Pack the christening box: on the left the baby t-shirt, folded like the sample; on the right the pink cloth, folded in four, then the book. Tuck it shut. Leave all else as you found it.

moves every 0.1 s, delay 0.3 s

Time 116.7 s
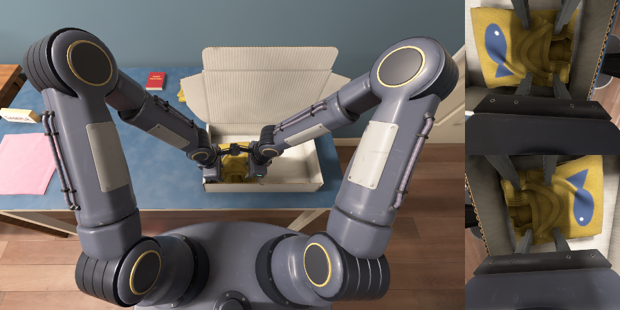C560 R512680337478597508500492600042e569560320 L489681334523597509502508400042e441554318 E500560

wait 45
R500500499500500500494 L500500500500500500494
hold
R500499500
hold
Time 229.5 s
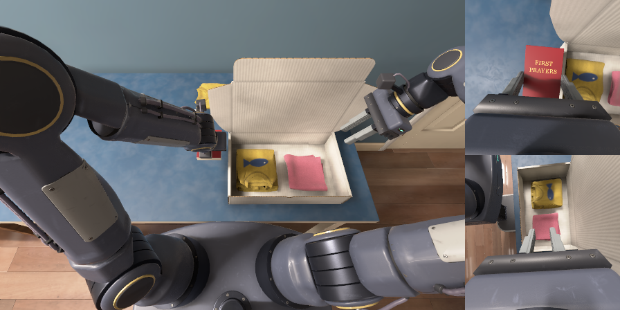C560 R573620333450587499499500600029e593542261 L481649343499591541600501500074e446532286 E500560

R498499499 B484446501
B486452501
B488461501
B491470501
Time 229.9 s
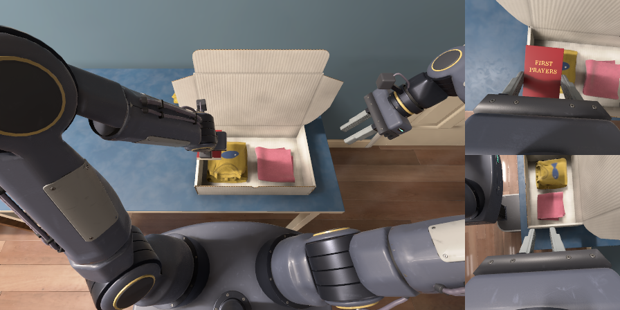C560 R573620333450587499499500600029e593542261 L480649343499591541600501500074e446532286 E500560

B494481501
B497492500
hold
hold
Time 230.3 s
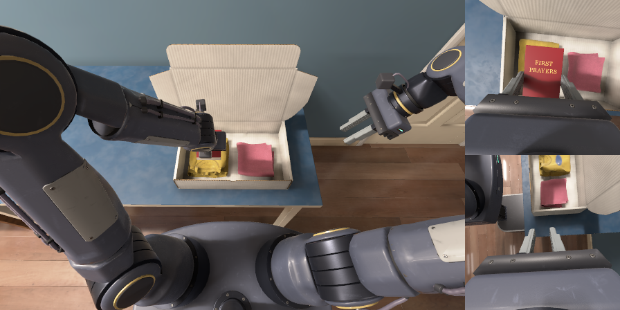C560 R572620333450587500499500600029e594542261 L480649344499591541600501500074e447532286 E500560

hold
hold
hold
hold
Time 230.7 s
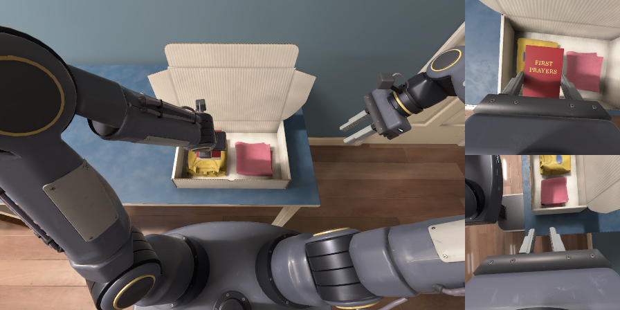C560 R573620333450587499499500600029e596542260 L480649343499591541600501500074e449532285 E500560

L505499500
L513499500
L517500500
L518501500
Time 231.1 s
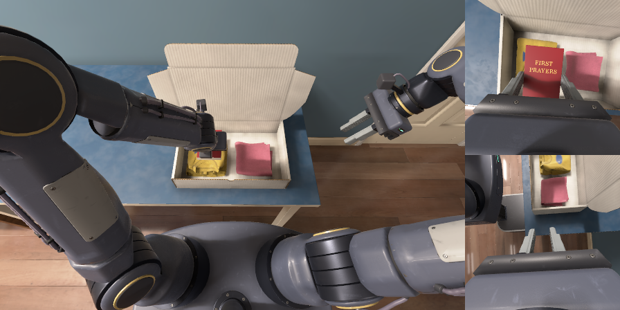C560 R573620333450587499499500600029e596542260 L481649343499591541600501500074e449532285 E500560

L520501501
L521501501
L521501501
L521502501500501499500
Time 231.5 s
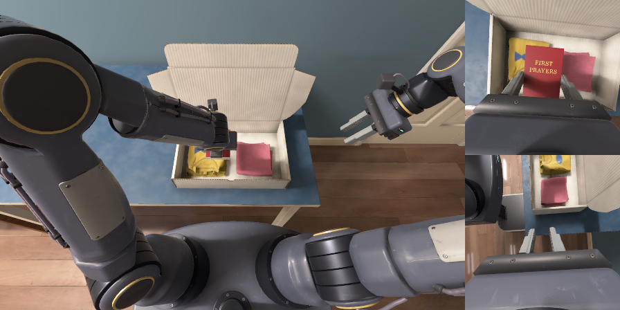C560 R573620333450587499499500600029e596542260 L489649344499591541600501500074e454533287 E500560

L522503501
L521503502
L520504502
L518505501
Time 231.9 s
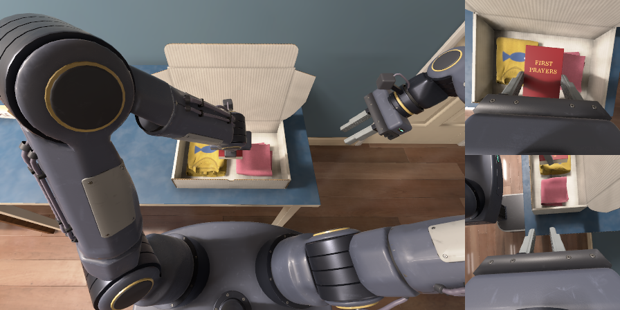C560 R573620333450587499499500600029e596542260 L498650345500591541600501499074e461535290 E500560

L518506501
L518507501
L517512501
L516516501
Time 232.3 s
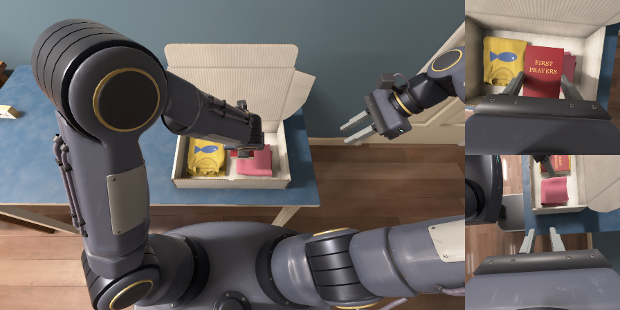C560 R573620333450587499499500600029e596542260 L507653346500591541600500499074e468538292 E500560

L514519502
L511520501
L507520500
L504518500
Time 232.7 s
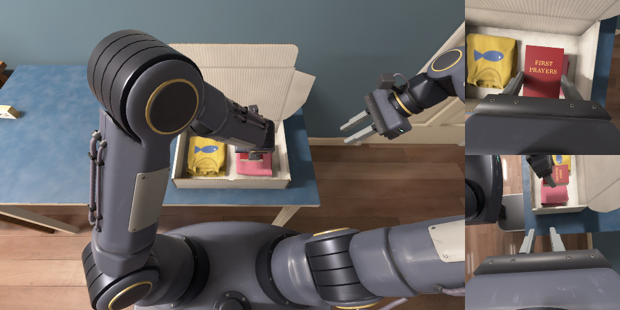C560 R573620333450587499499500600029e596542260 L515659347500591541600501499074e476542295 E500560

L501517499
L499516499
L499513499
L499511499
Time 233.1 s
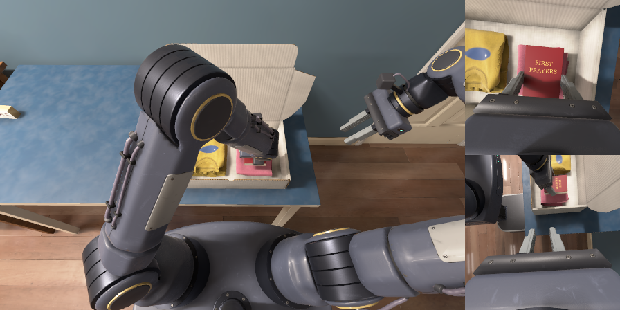C560 R573620333450587499499500600029e596542260 L518668348500591541600500499074e485547297 E500560

L499506499
hold
hold
hold
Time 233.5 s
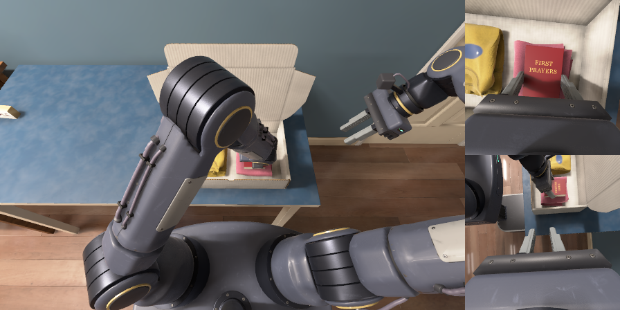C560 R573620333450587499499500600029e596542260 L518674347500591541600500499074e491551297 E500560

L499501499
L499502499
L499502499
L499502499
L499502499
L499502499
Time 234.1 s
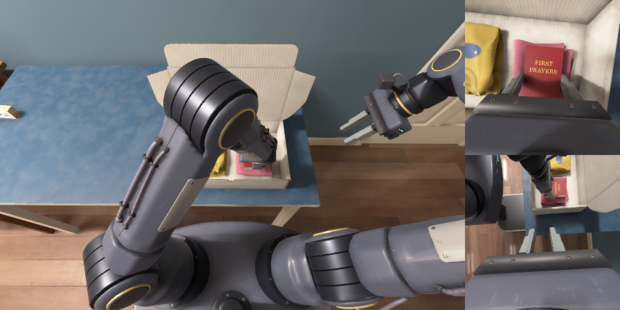C560 R573620333450587499499500600029e596542260 L518675347500591541600500499074e492552297 E500560

L500502499
L500503499
L499503499
L499502499
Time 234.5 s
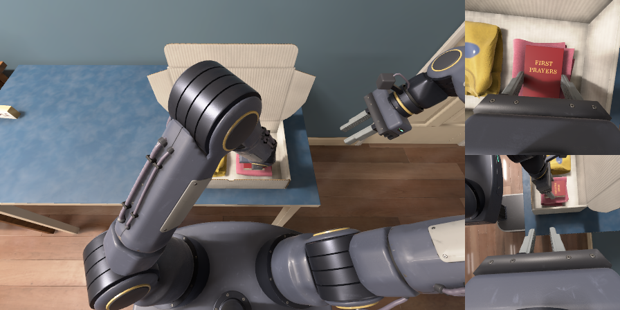C560 R573620333450587499499500600029e596542260 L518676348500591541600500499074e493553297 E500560

L499502499
L499499499
hold
hold
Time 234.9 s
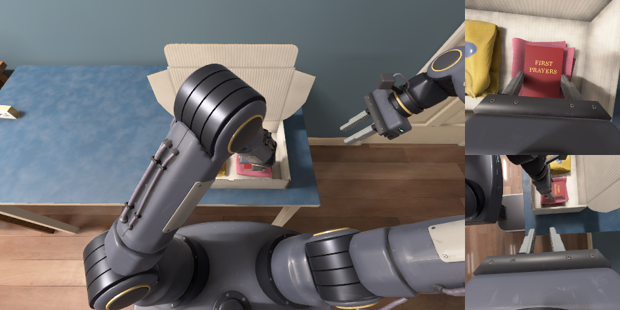C560 R573620333450587499499500600029e596542260 L518677347500591541600500499074e495554297 E500560

hold
hold
hold
L499500499499500500514
L499499499
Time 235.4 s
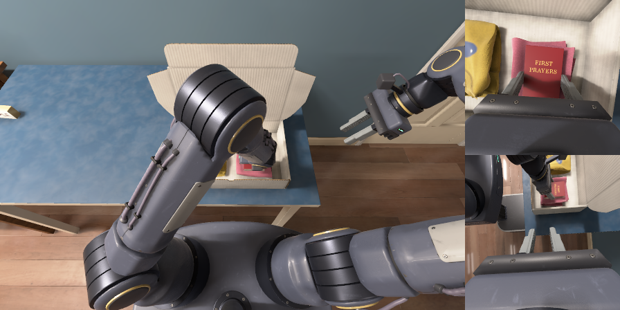C560 R573620333450587499499500600029e596542260 L518677347500591541600500499074e495554297 E500560

L499496498
L499491496
L499485495
L499479494
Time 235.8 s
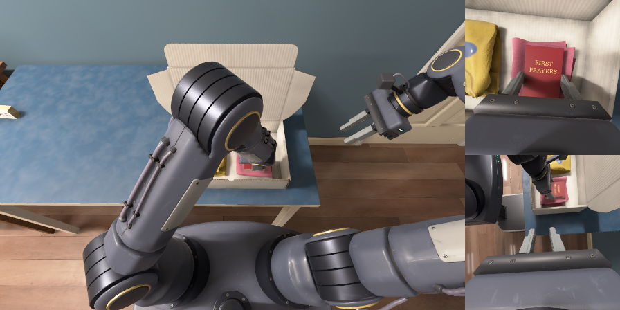C560 R573620333450587499499500600029e596542260 L518677347500592540600500499074e494554298 E500560

L499473494
L499470495
L495469496
L492471497
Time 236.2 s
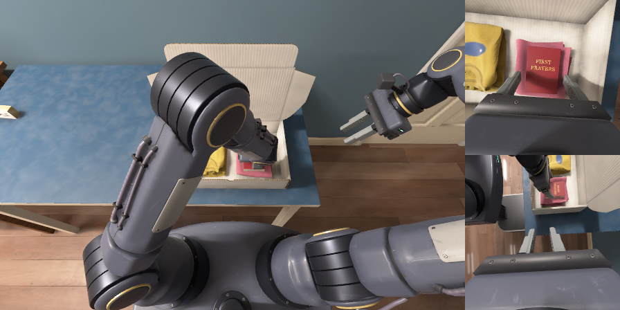C560 R573620333450587499499500600029e596542260 L518670345500592540600500499088e489549296 E500560

L494483498
L498494499
hold
hold
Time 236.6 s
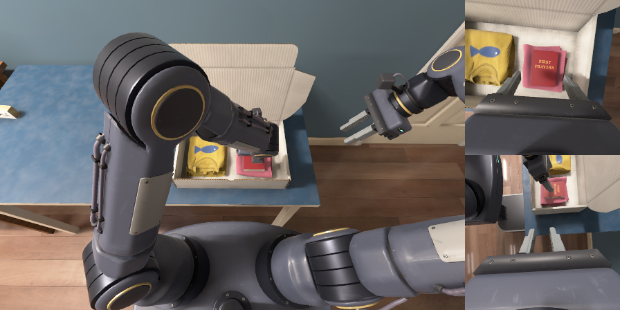C560 R573620333450587499499500600029e596542260 L516657344500592540600500499088e478542293 E500560

R498498501 L494496499500502499460
R498496503500500501500 L489492499499504499460
R498495505 L485490500498506499460
R498495505500500501500 L485490500498506499500
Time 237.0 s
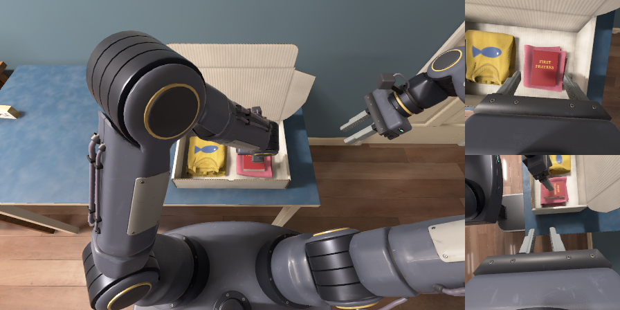C560 R573620333450587499499500600029e596542260 L516657344500592540600500499088e477541293 E500560

R498495506500500501500 L484489500498507499460
R498495506500500501500 L484488500498508499460
R498494507500500501500 L481487501498508499500
R497494508500500502500 L481487501498508499500
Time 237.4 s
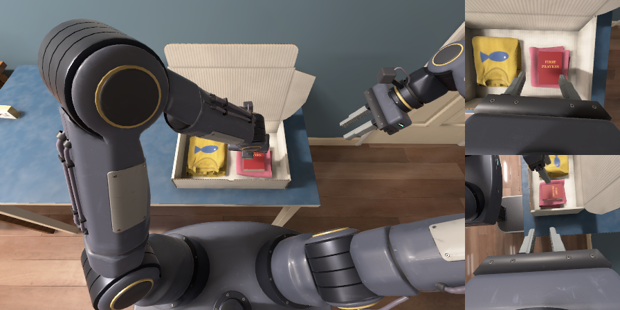C560 R572618336449586499499500600029e598543261 L510653344505593537600499490061e468538293 E500560

R497494508 L481487501498509499500
R497494508500501502500 L480486501497509498500
R497494508 L479485501497509498500
R497493509501500502500 L478486501498510499500
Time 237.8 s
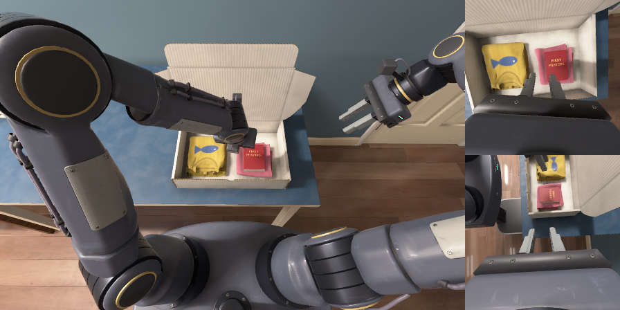C560 R572616340447585499499500600029e601545264 L503647345511594534597497477029e454536294 E500560

R498494510 L478486501498510499500
R498494510500500502500 L478485502497510498500
R497494510500500502500 L476485503499511498500
R497495510500500502500 L476485503501511497500
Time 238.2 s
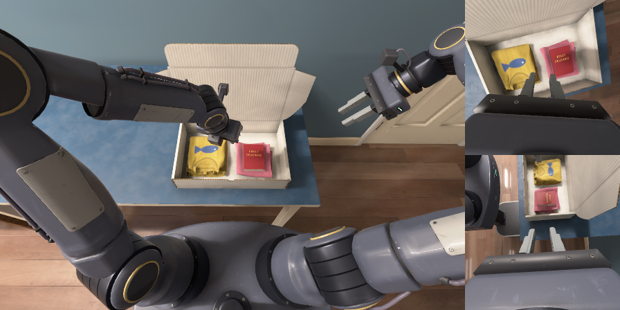C560 R571613344444583500499500600029e603548267 L494641346518594528593494464029e438536292 E500560

R497495510500500502500 L476484503502511496500
R497495511500500502500 L475484503503511496500
R497495511500500502500 L474483504503512497500
R497495511500500502500 L475483504503512497500
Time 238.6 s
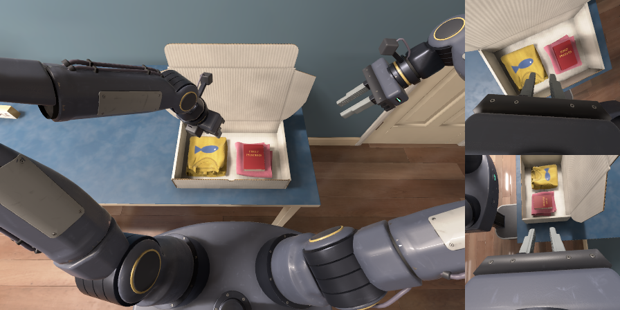C560 R570611349442581499499500600029e606551271 L484635347526594524586489449029e426536286 E500560

R498496512501501502500 L474483504503512496500
R498497511501501502500 L474484505502512496500
R497497511500500502500 L474483506503512496500
R497498512500500502500 L475484506503511496500
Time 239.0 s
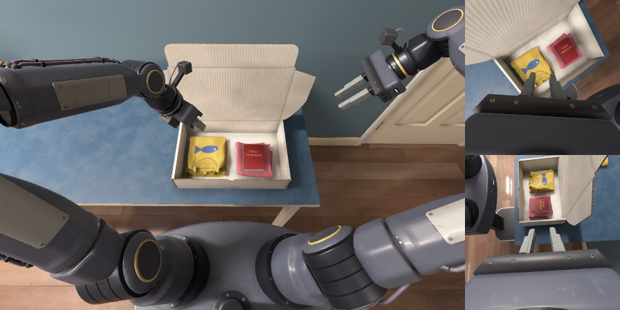C560 R569609354439579499499500600029e607554276 L473627349535591523575488435029e418536278 E500560

R497498512500500502500 L475485506503511497500
R498499511500500502500 L476486506502512497500
R498499511 L477487507502512496500
R498499511500501502500 L477488508503511496500
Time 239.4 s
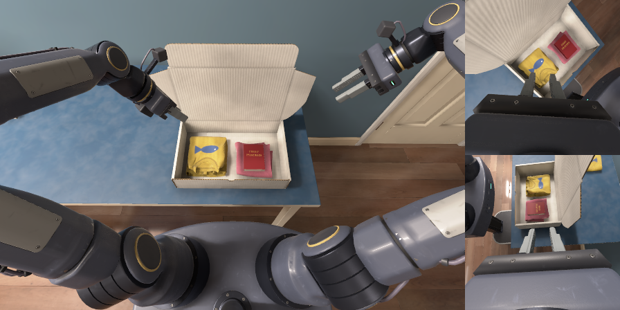C560 R568609360437577500500500600029e609557281 L461620352544588519562486422029e414536273 E500560

R497499511 L478489508503511497500
R498499511501500502500 L479490508502511497500
R498499511 L481492509502510496500
R498500511500500501500 L482493509502510496500
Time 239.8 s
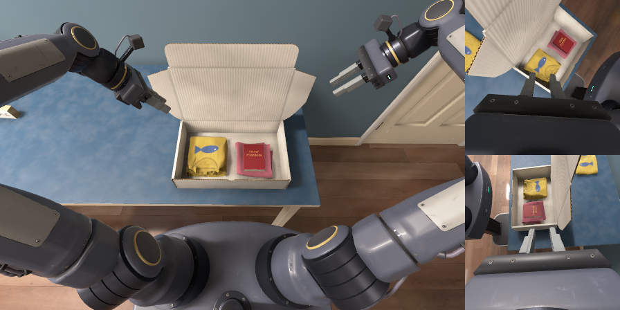C560 R568608365435576500500501600029e609561286 L451615356551585514546487412029e411538274 E500560

R498499510500500501500 L483494510503510497500
R498499510500500502500 L484496511504509497500
R498499510 L485496512504508496500e486515516
R498500509500501501500 L487496515504508496500
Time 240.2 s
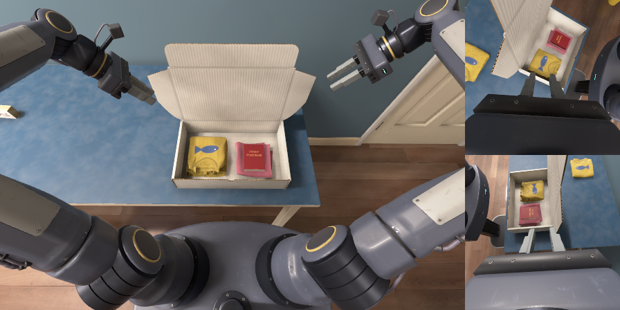C560 R567608371433574500500500600029e609564291 L443611360558581508531488406029e407542279 E500560

R498500509 L487497517504507496500
R498500509500500501500 L489497518503507496500
R498499508 L490498519503507496500
R499499507501500501500 L491498520504507497500
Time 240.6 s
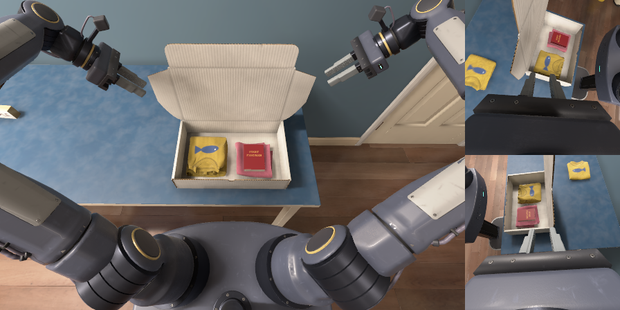C560 R566609375432573500501500600029e609567296 L437610367563577505518492402029e402548285 E500560

R499499506501500502500 L492498518504506497500
R499499506 L493498517503505497500
R499500506 L493499516503504497500
R499500505 L494499514503504498500
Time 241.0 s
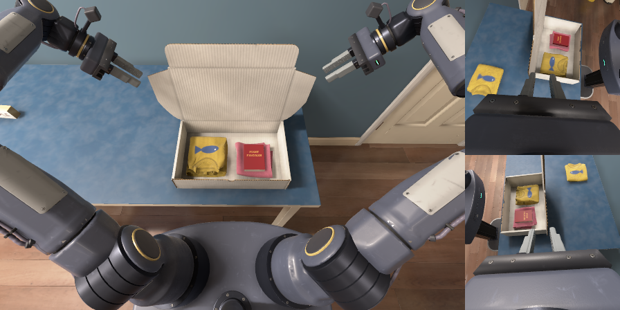C560 R566609379430572500500500600029e608569300 L433609375568574502507497400029e398556295 E500560

L497499507501503499500
R500499500
hold
hold
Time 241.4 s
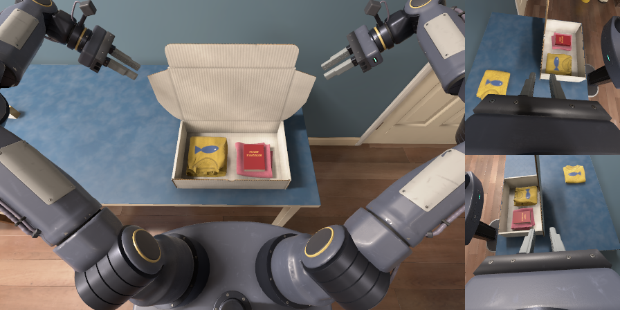C560 R565609382430571500500500600029e607571303 L430609382570571500500500400029e398563303 E500560

hold
R500499499500500501500
R499501499500500501489 L501501499501500500489
R496503498 L504503500
R494505498 L507505500
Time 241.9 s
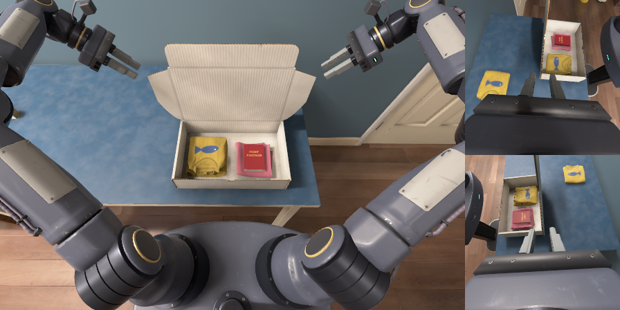C560 R565609382430571500500500600029e606571303 L430609382571571500500500400029e398564304 E500560

R493507498 L509507500
R492509499 L510508500
R491509499 L510508500
R490509499 L511509499
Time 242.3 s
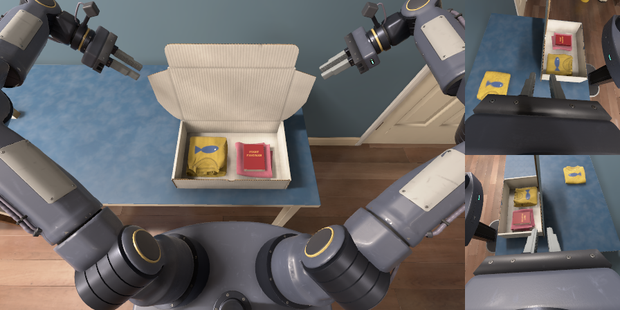C560 R564610382429571500500500600018e607571303 L431610382571571500500500400022e398564304 E500560

R490509498 L511509499
R490509498e502506502 L510509498
R491509499500501501500 L509509498
R491507499 L508508499
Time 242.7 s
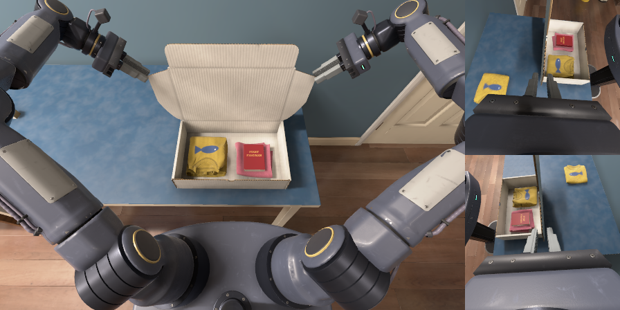C560 R560614382429571500500500600018e607572303 L436614383571571500500500400018e398564305 E500560

R493505499500500500500 L507506499
R495504499 L505504499
hold
hold
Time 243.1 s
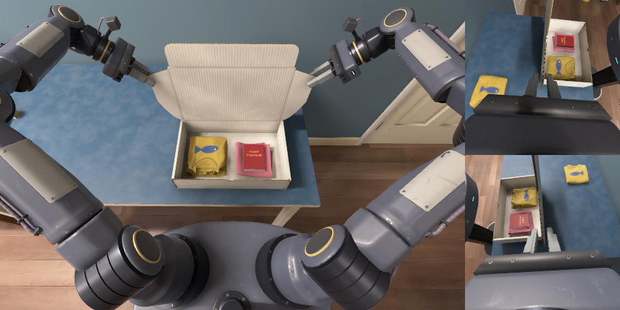C560 R556618382429570501501500600018e608573303 L440618383571571500500500400018e398564305 E500560

R500499499500500500489 L499499499500500500490
hold
hold
hold
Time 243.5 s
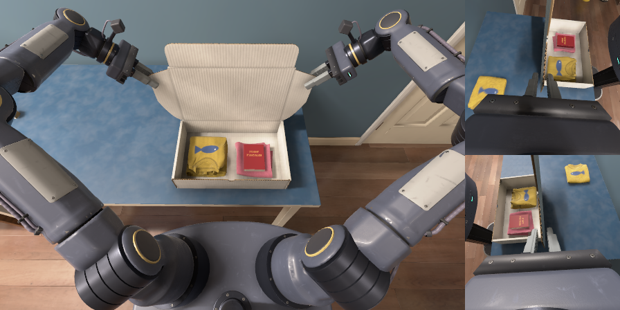C560 R555620382429570500501500600018e608574304 L442620383571571500500500400018e399564305 E500560

hold
hold
hold
hold
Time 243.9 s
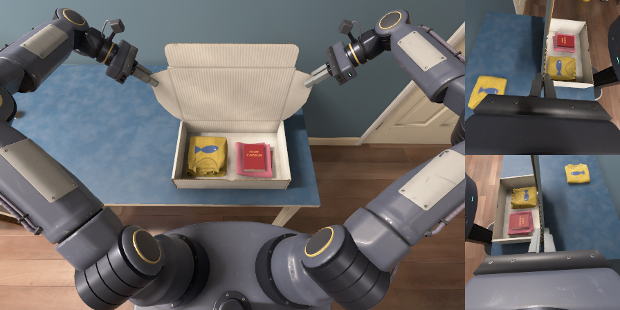C560 R555620382429570500501501600005e608574304 L441620383571571500500500400005e399564305 E500560

hold
hold
R501499499
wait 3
R499500496501506500500 L501500496500494499500
R499500493501511499500 L501500493500489499500
R499498492500513499500 L501498492500487500500
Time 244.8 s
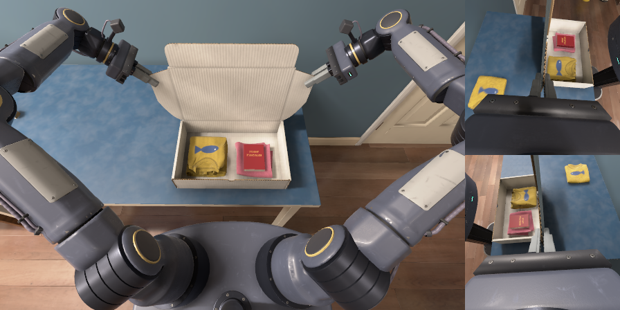C560 R555619382429570500501500600005e608574304 L441620383571571500500500400005e399564305 E500560

R499499494500514500500 L501499493500486500500
R499499494500514500500 L501499494500486500497
R498499494500514500500 L501499494500486500500
R498499494500514500500 L502499494500486500500
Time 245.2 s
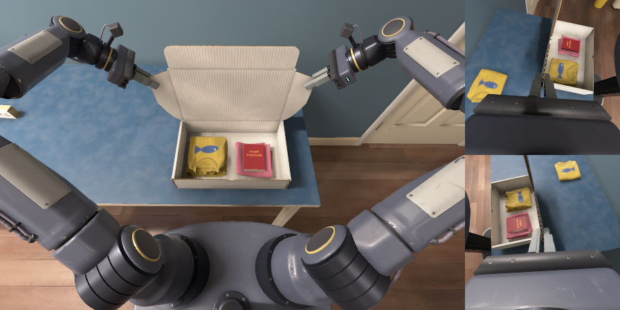C560 R555620380431571512517500599006e609569297 L442620381570570511516500401006e398560299 E500560

R498499494500514500500 L502499495500486500500
R497499494501514500500 L502499494500486500505
R497499494501514500500 L502499494500486500500
R497499494500513500500 L503499494500486500500
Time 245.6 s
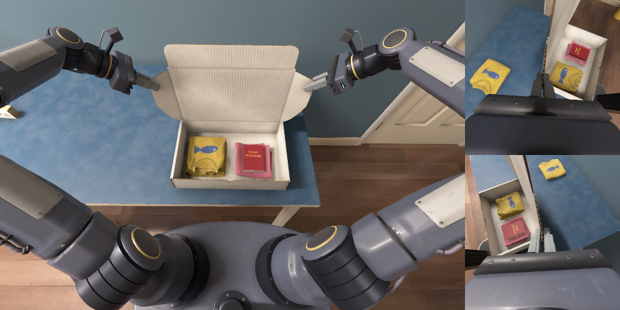C560 R554620378435571526537500593007e609562288 L442620378566570526536500407003e398553290 E500560

R497499495500514500500 L503499494500486500500
R496499495500514500500 L504499495500487500500
R496499495500514500500 L504499495500487500500
R496499495500514500500 L505499495500487500500
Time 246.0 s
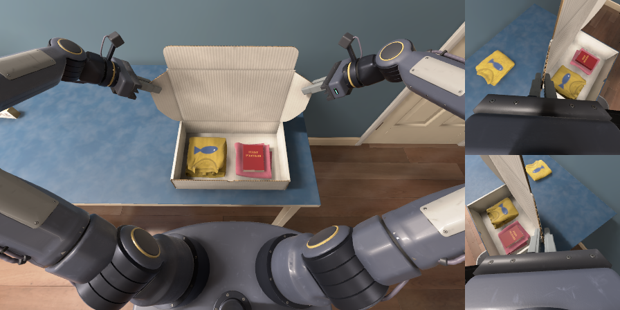C560 R553620376441571539555500583007e607555281 L443620377559570539555500416006e401547283 E500560

R495499495500514500500 L506499495500486500500
R495499496500514500500 L506499495500486500500
R494499496500513500500 L506500495500487500497
R494499496500514500500 L506500496500487500500
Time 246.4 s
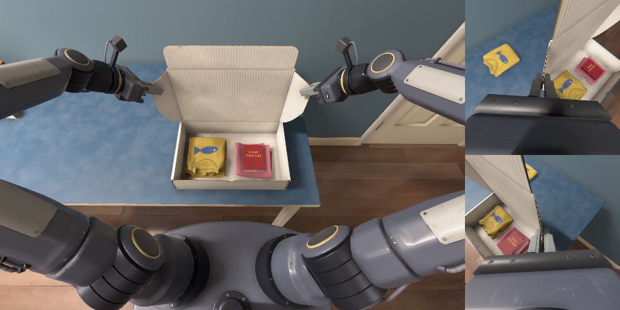C560 R552620374451571551572500570006e601548275 L444620375550570551571500430006e405542277 E500560

R495499496500513500500 L505500496499488500500
R497499497500507500500 L504499497500493500500
R498499499500502500500 L503499498500498500504
L500499500500499500505
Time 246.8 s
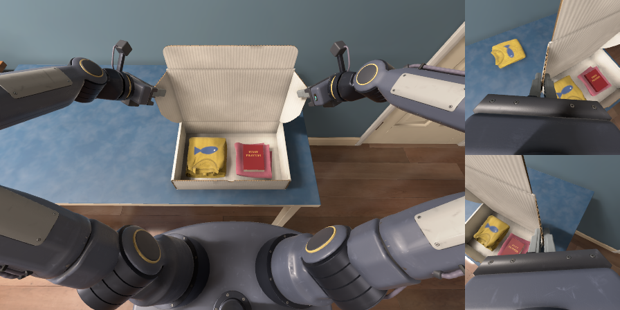C560 R550620373463571560585500553006e593541272 L446620374538570560584500446006e410538273 E500560

hold
hold
hold
hold
